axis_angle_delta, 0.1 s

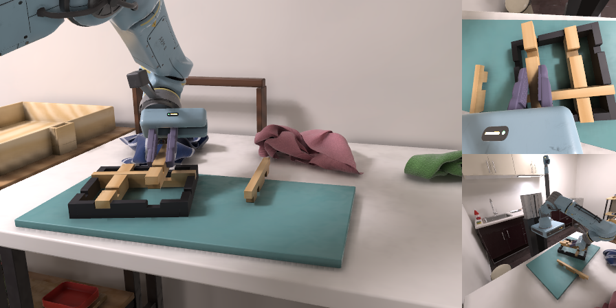R 541 -169 74, -75 -25 -62, -33 95 0, 17. Camera -95 -532 294, 90 33 -29, 34 -94 -3

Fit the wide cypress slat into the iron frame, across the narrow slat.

position: 0.0 0.0 -0.5; gripper: 0.0
